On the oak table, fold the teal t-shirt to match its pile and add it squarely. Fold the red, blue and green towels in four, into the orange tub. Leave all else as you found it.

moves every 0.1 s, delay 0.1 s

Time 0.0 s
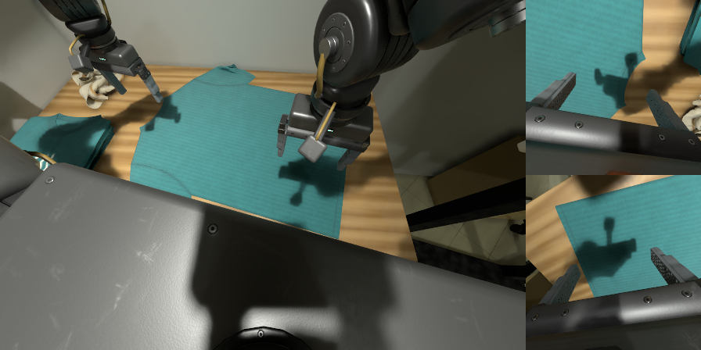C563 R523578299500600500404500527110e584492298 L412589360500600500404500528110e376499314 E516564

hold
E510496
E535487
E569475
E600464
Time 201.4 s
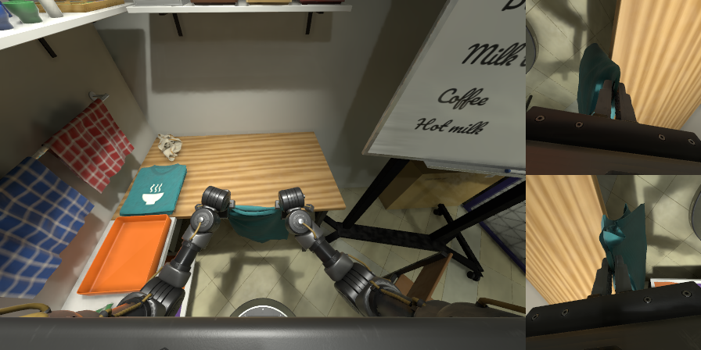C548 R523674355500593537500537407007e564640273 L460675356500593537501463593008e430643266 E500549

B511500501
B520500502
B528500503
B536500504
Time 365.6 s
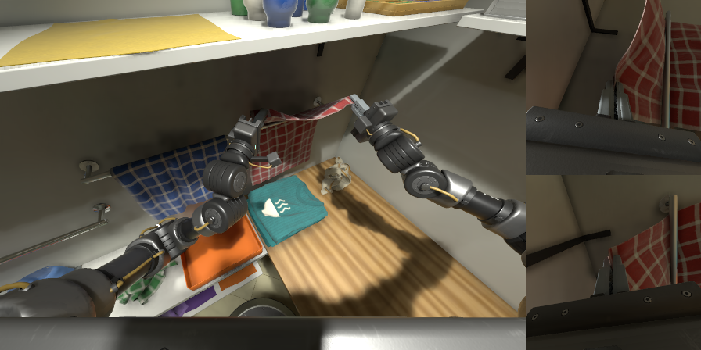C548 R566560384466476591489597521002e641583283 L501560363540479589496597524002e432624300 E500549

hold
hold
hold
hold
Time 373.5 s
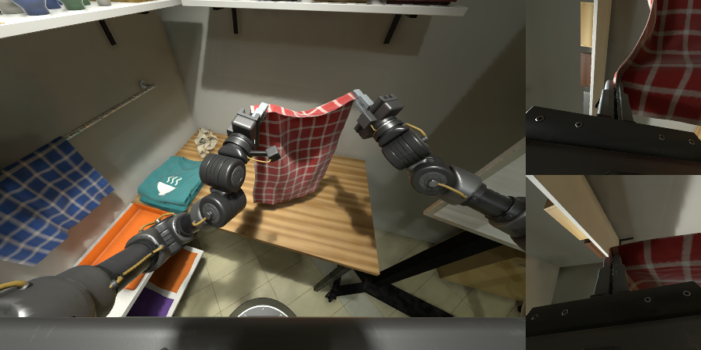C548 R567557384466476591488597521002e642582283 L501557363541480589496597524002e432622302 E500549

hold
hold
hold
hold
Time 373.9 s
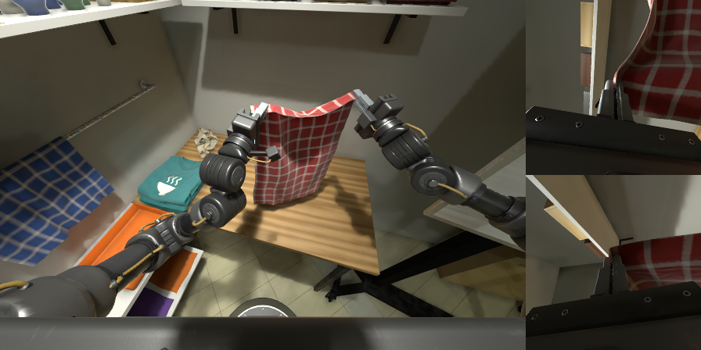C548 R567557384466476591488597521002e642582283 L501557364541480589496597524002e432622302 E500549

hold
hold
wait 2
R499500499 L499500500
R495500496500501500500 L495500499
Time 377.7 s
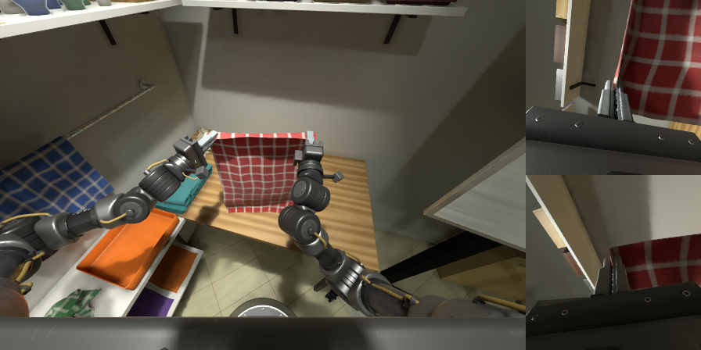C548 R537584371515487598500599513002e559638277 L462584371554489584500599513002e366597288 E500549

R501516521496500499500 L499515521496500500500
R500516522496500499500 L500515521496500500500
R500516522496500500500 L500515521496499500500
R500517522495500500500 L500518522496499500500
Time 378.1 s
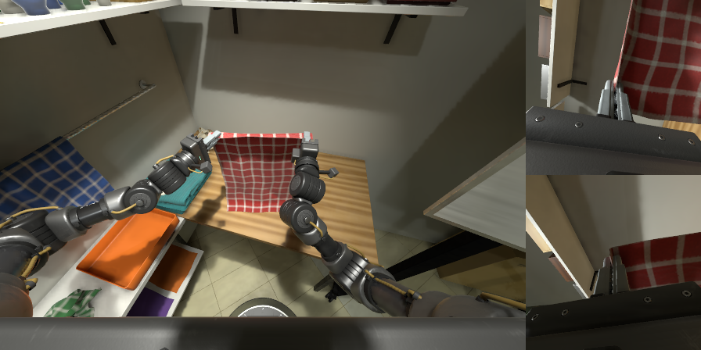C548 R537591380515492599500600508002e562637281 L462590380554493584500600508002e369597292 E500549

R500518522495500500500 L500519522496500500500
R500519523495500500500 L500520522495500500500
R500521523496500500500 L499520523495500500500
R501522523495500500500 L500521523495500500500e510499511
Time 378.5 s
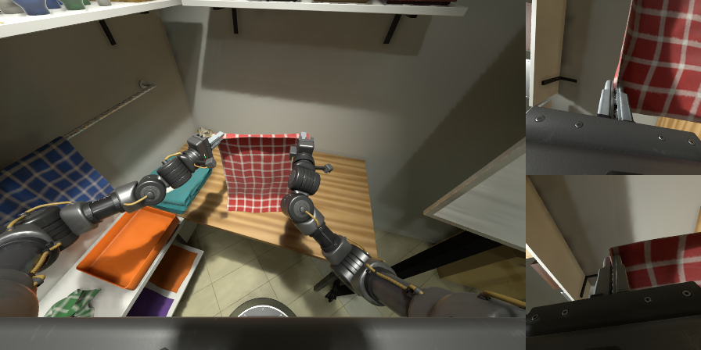C548 R537598389515498599500600502002e563635284 L463598389554498584500600502002e372598295 E500549

R501522523495500500500 L500522524495500500500e511499512
R501521524495500500500 L500522524495500500500
R500522523495499500500 L499522523495500501500
R499521523495499500500 L499522523495499501500
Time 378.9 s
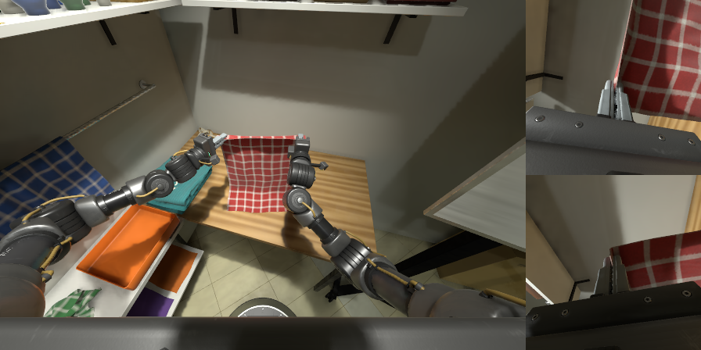C548 R537607398515504599500600496002e563633288 L463607399554504584501600495002e377598300 E500549

R500522523495500500500 L499522523495499500500
R500522523495500500500 L500521523496500500500
R500522523495500500500 L500521523495500500500
R500521522495500500500 L499521522495500500500
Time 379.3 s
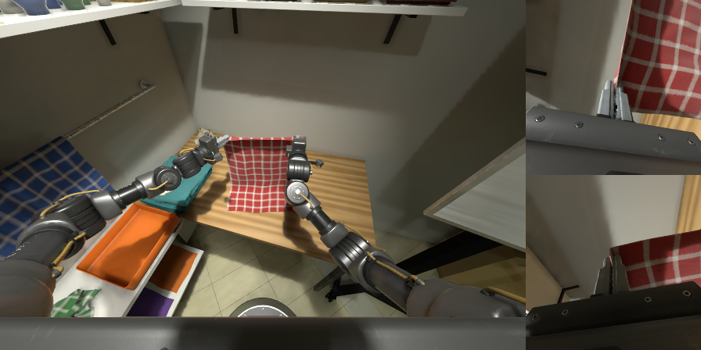C548 R537615408515511598500599489002e562630292 L463616408554509584500599489002e383600304 E500549

R500521522495500500500 L499521522494500500500
R500520521494500500500 L499521521494499500500e520504510
R500520521494500500500 L500520521494499500500e522506509
R500520521494500500500 L500521521494500500500e525507509
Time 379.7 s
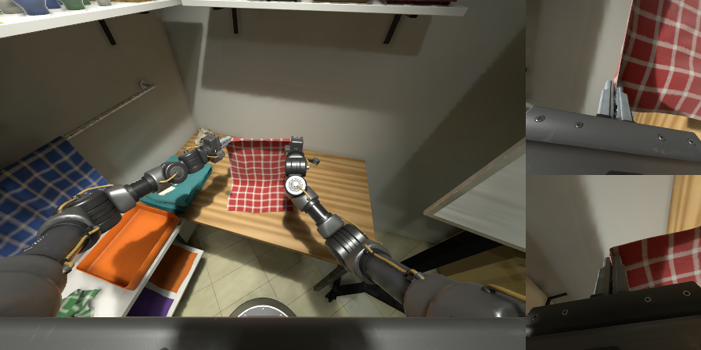C548 R537624417515518597500598482002e560626296 L463624418554515583500598482002e391600308 E500549

R500521521494500500500 L500521521494500500500e526505510
R500520521494500500500 L500521521494500501500e528502512
R500519521494500500500 L500520520494499501500e528497514
R500516517495500500500 L499516516495499500500
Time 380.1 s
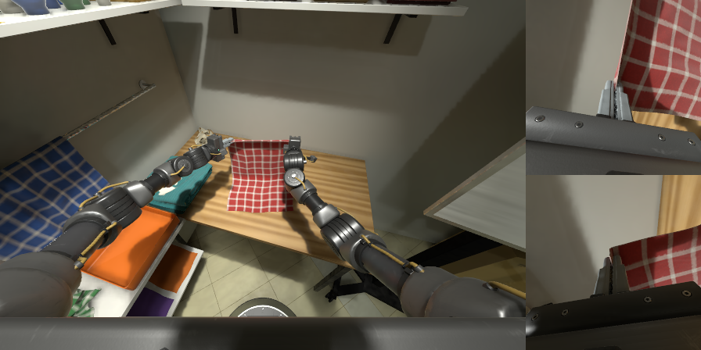C548 R537632425515525596500597475002e556621302 L463632426554522581500597474002e402602313 E500549

R500512511496500500500 L499511511
R500506505 L499506505498500500500
hold
hold
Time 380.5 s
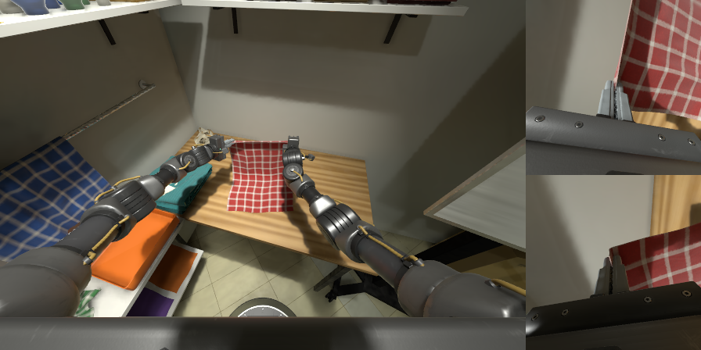C548 R537638431515530594499595470002e553616307 L463638431554526580500595470002e409601316 E500549

hold
hold
hold
hold
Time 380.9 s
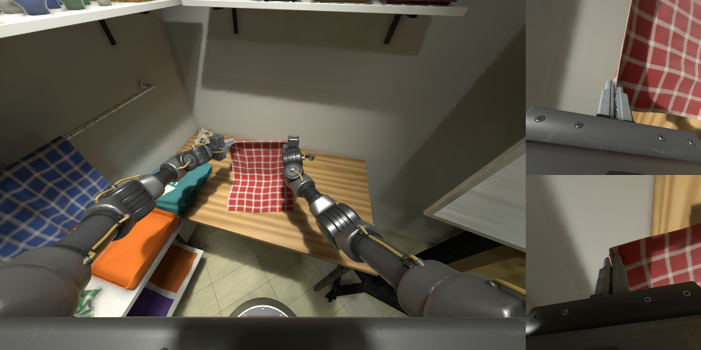C548 R537638431515530594500595470002e553616307 L463638431554526580500595469002e409600317 E500549

hold
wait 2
L500500500
hold
R500505499498500500500 L500505500498500500500
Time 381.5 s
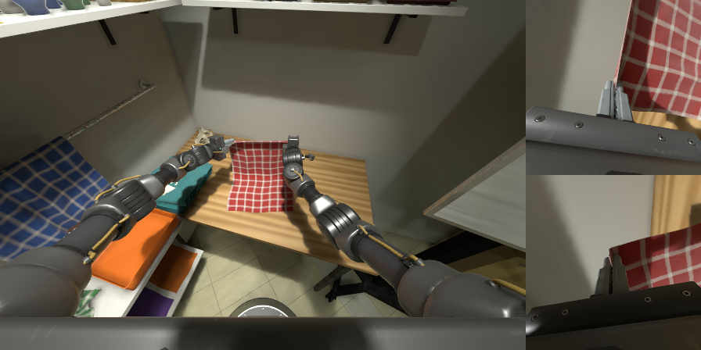C548 R537638431515530594500595470002e553616307 L463638431554526580500595469002e409601317 E500549

R500512499497500500500 L499511499496500500500
R500519497496500500500 L499519497494500500500
R500524496494500500500 L499524495492500500500
R500526493493500500500 L499525493490500500500
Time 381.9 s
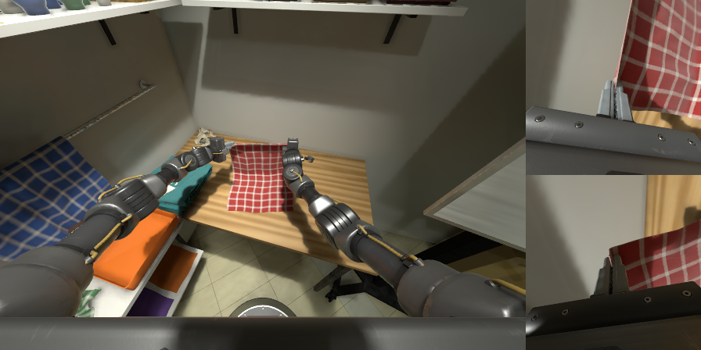C548 R537643430515534593500594466002e552616307 L463643431554530578500593464002e411600317 E500549

R499524492493500500500 L499524492490500501500
R499523487492500500500 L499523488490500501500e503505497
R499521483491500500500 L499523483490500500500e498510493
R499520479491500500500 L499520478491500500500e490513488
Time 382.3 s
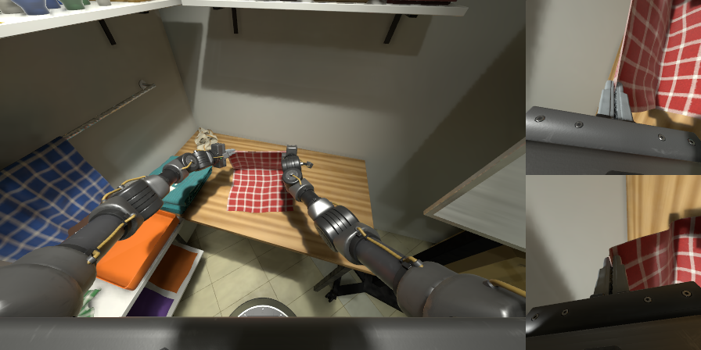C548 R537653426514544589500590456002e551617306 L462653427554541574500587451002e414601317 E500549

R499518476491500500500 L498517475491500500500
R500516474492500500500 L498516473491500500500
R500515473492500500500 L499516473492500500500e487515484
R500515473492500500500 L499515473493500500500e490518484
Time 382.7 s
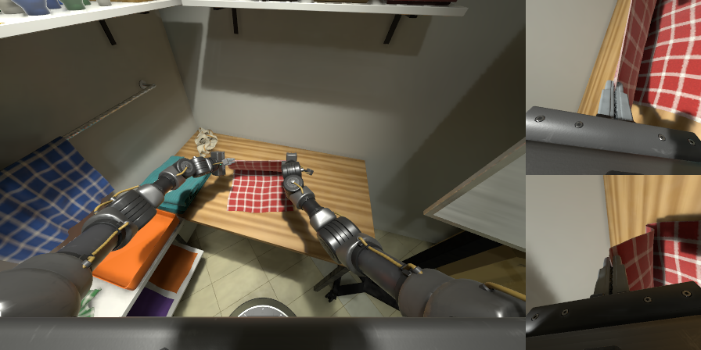C548 R536660416514554583500584446002e554623300 L462660417554550568500581441002e409607312 E500549

R500515473492501500500 L500515473493500500500e492518483
R499515473493501500500 L499514473493500500500e493517482
R499514473493500500500 L498514472493500500500e494517483
R499514473493500499500 L498513473493500500500
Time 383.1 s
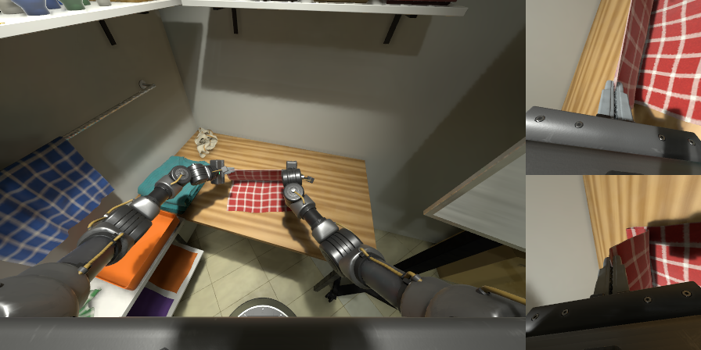C548 R536666405514562577499578437002e555629293 L461666406553556563500575433002e405614305 E500549

R500514473493500499500 L499513473493500500500
R500515474493500500500 L500514474493500500500
R500516475493500500500 L499517475493500500500
R499517477493500500500 L499518476493500500500
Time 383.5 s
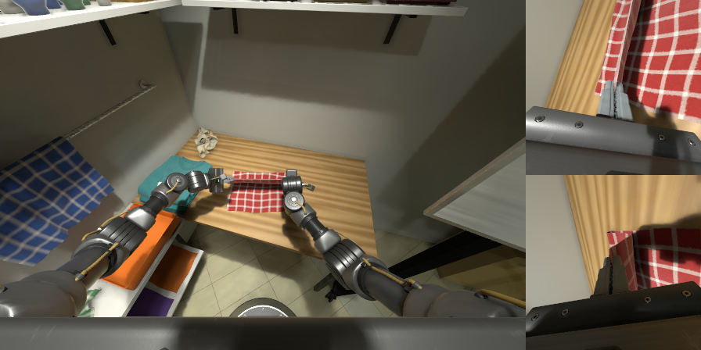C548 R535672395514569571500572430002e558633287 L461672395553562557500568427002e401619298 E500549

R499518478493500500500 L499518478493500500500e502510488
R500519479493501500500 L499518479493500500500e504510489
R500520480493501500500 L500520479493500500500e502508491
R500521481493500500500 L500520481493500500500
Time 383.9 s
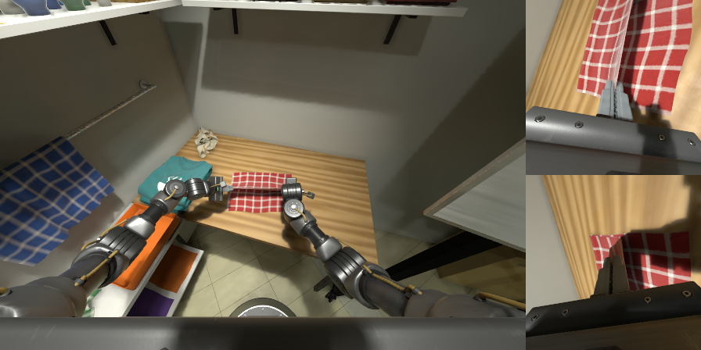C548 R535679386514575564499565424002e558636282 L460679386553567551500561421002e401623293 E500549

R500521481493500500500 L499521482493500500500
R500520483494500500500 L499520483494500500500e504506494
R500518485494500500500 L499518484494500500500e507508493
R500517486494500500500 L499517485494500500500e507507495
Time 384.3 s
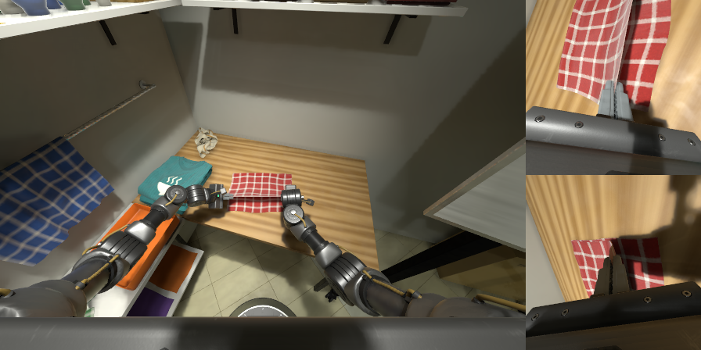C548 R535688379514581557499558418002e558637279 L460688379554571545500554416002e402625291 E500549

R500516487495500500500 L500517487494500500500
R500516488495500500500 L500516488495500501500
R500516489495500500500 L500515489495500501500
R500513491496500500500 L500513491496500500500
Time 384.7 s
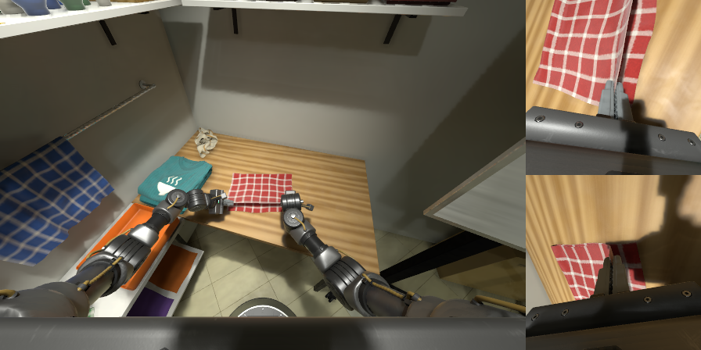C548 R535694374514585551499552415002e557638277 L460694374553575540500547412002e404627289 E500549

R500510493497500499500 L499510493497500500500
R500505497
R500501499499500500500
L500500500
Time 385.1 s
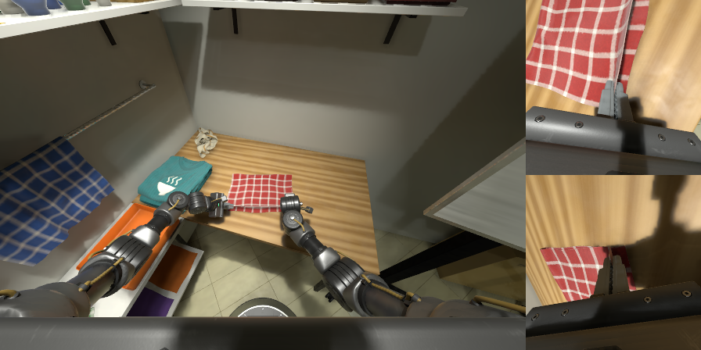C548 R534697371515586548500549413002e556639276 L460697372553576537500544410002e405627289 E500549

hold
hold
R502504499499500500500 L501503499499500500500
R503507499498500500510 L502506499498500500510
R502506498 L502505498498500500500
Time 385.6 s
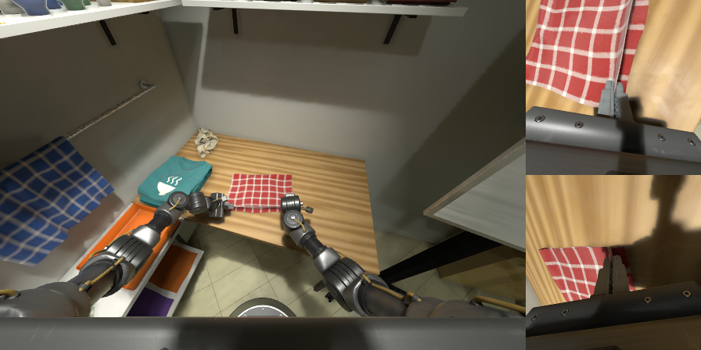C548 R535698371514587548500548412002e556639276 L460698372553576537500544410002e405627289 E500549

R501502498499500500520 L501501498499500500520
R500502495 L500501495
R500504492499500500505 L500504491499500500509
R500503489 L500504488
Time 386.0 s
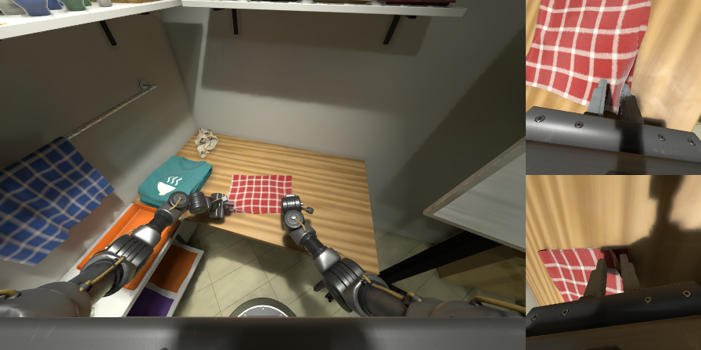C548 R535698371514587547499548412026e556639276 L460698371554576536500543410025e406627290 E500549

R500504485499500499503 L500505484499500501503
R501504483 L500504482
R501503481 L500504480499501501503
R501500481499500500503 L500501480
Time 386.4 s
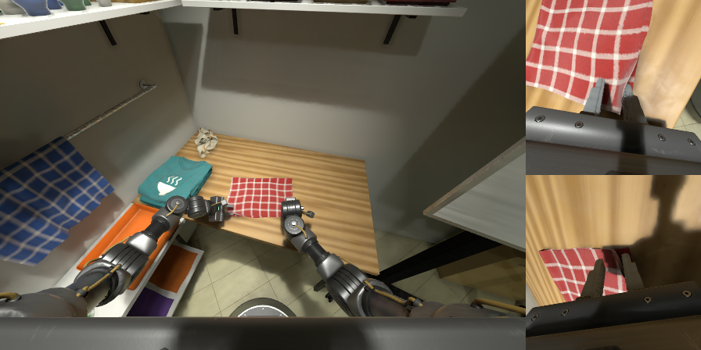C548 R535698365514587547499547412028e558640272 L460697366553576536500543410030e403630285 E500549

R499497483 L501498481e497509481
R499495489499498500500 L503495486501503501500e499507487
R498493496498496499500 L505492491502507503500e499501496
R497490500497493498500 L507490491503512505500
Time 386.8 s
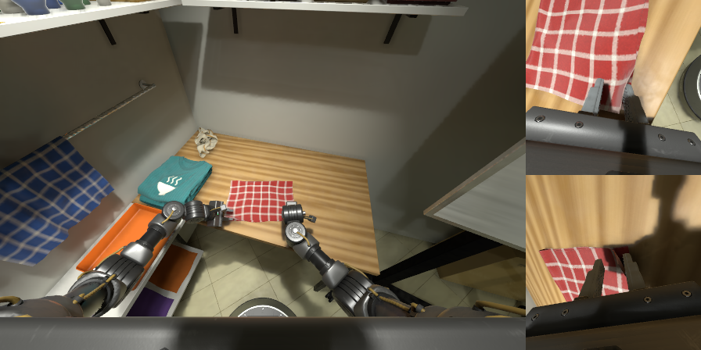C548 R535696359514588546501546411031e562642268 L461696359553577535497543410030e402632278 E500549

R496488502496492498500 L509489490504515506500
R496487503495491499500 L511488489505516507500
R496488502495491499500 L511488488504516507500
R496489501495491499500 L511489488504516507500
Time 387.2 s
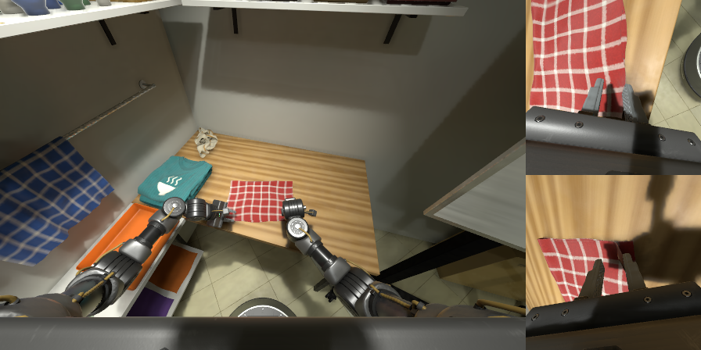C548 R533692360511590542512541410031e564641270 L465692355553580529475547415030e400631279 E500549

R496491501495491498500 L511490488504516507500
R495493502495491498500 L511493488505517507500
R495495502495491498500 L510495488505517507500
R496497502495491499500 L510498488504516507500
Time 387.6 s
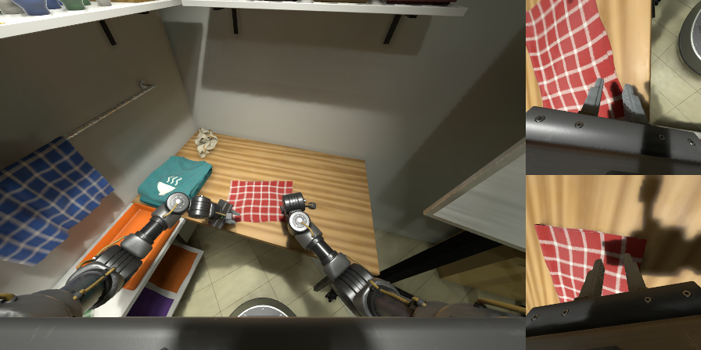C548 R531689360508593537524534409031e563640272 L469688350550583523452549427030e400629283 E500549

R495499501495491499500 L511499488504516507500
R495500501495491499500 L511500488504516506500
R496500501495491498503 L511501488504516506503
R496500502495491498500 L511501488504516507500
